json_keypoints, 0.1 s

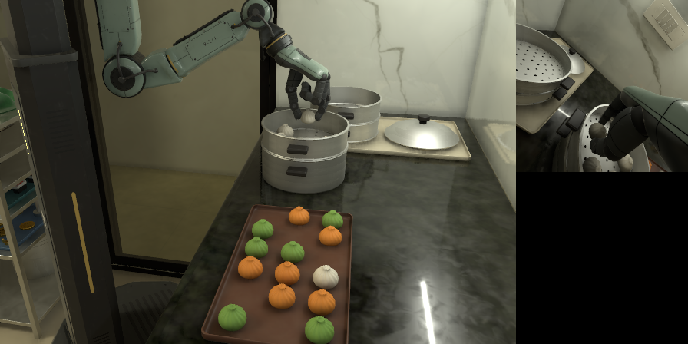R 431 -244 955, -6 -9 -99, 71 -70 2, 16, tips 20 31 149, 21 79 151, 8 53 78, -13 51 69. Base. Camera -247 -1131 1336, 46 77 -44, 86 -52 0
{"arm": {"points": [437.3, -233.1, 1074.1, 417.7, -230.9, 954.3, 443.6, -256.5, 955.2], "thumb": [20.2, 30.6, 148.7], "index": [20.7, 79.3, 150.5], "middle": [8.0, 53.1, 78.1], "ring": [-13.2, 51.1, 68.8]}, "base": [0.0, 0.0, 0.000]}

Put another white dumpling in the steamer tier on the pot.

{"arm": {"points": [437.0, -233.7, 1051.2, 423.0, -236.9, 931.6, 438.4, -252.1, 932.1], "thumb": [20.7, 36.0, 147.7], "index": [21.2, 73.9, 149.3], "middle": [8.0, 52.7, 78.9], "ring": [-13.2, 51.1, 68.7]}}
